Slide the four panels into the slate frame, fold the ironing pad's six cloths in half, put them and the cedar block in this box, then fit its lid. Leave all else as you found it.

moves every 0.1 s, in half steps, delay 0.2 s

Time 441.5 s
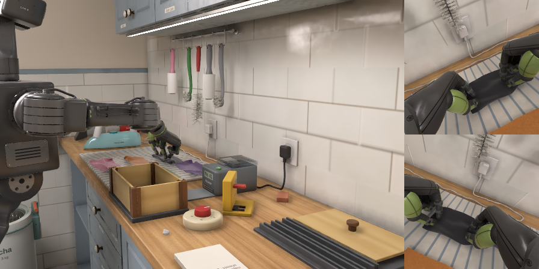C510 R462591652485594532589500545000t515537625i516556626m506544573r490540565l479539559e452536548 L451592673514595471410500456000t515463624i516443626m507457574r490460566l478461560e357553638

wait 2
R499498496
R499500496 L499500496
R499504496 L499502496
R499504496 L499504496
R499504496 L499504496
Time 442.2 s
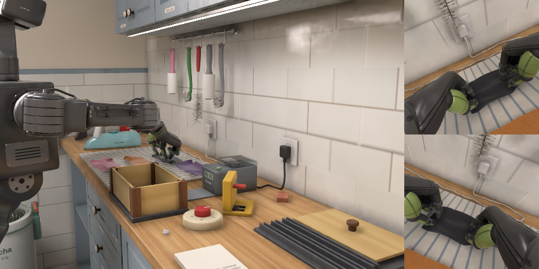C510 R462591652485594532589499545000t515537624i516557626m506544574r490540566l479539559e452536548 L451592673514595471410500456000t515463624i516443626m507457574r490460566l478461560e357554638

R499504496 L499504496
R499502494 L499504496
R500502488
R505502483 Li499499500
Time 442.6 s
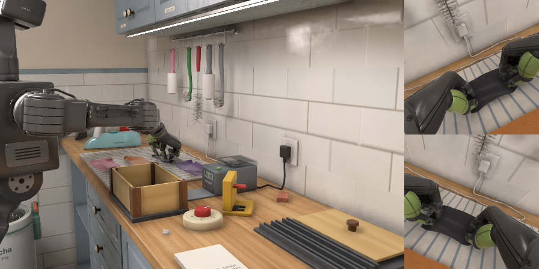C510 R462593651485594532589499545000t515537624i516557626m506544574r490540566l479539559e452537548 L451593673515595471410501456000t515463624i516443626m507457574r490460566l478461560e357554638

R509502478
R508502476
R508502476 Lt500500501
R508502476t497500501i499501500
